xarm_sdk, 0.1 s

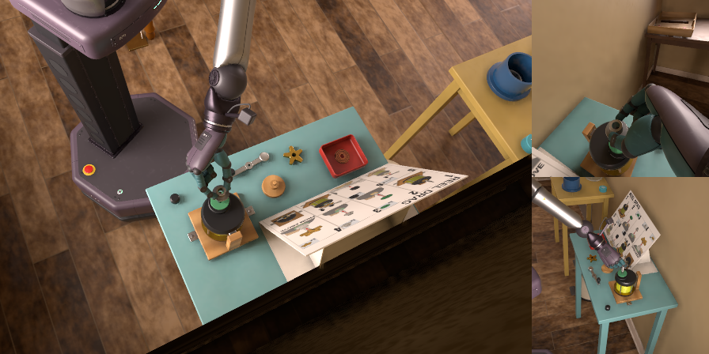R 523 -171 1004, 59 -22 -77, -34 -94 0, 10, tips 16 30 124, 16 63 125, 7 45 63, -10 42 56, -22 42 51. Base. Camera 686 -430 1891, -10 36 -93, 83 55 12
arm.set_servo_cartesian([522.7, -170.8, 1003.9, 179.7, -39.4, -19.9])
arm.set_gripper_position(86)
arm.move_thumb(15.7, 29.6, 123.9)
arm.move_index(15.9, 63.3, 124.9)
arm.move_middle(6.5, 45.4, 62.5)
arm.move_ring(-10.1, 42.2, 56.2)
arm.move_little(-22.0, 41.8, 50.9)
base.move(0.0, 0.0, 0.0)

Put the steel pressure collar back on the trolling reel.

arm.set_servo_cartesian([522.9, -171.0, 991.3, 179.2, -38.8, -19.6])
arm.set_gripper_position(0)
arm.move_thumb(17.1, 46.8, 118.3)
arm.move_index(18.5, 45.3, 118.3)
arm.move_middle(6.5, 45.4, 62.4)
arm.move_ring(-10.6, 41.7, 56.9)
arm.move_little(-21.6, 41.8, 50.8)
base.move(0.2, 0.1, 0.0)
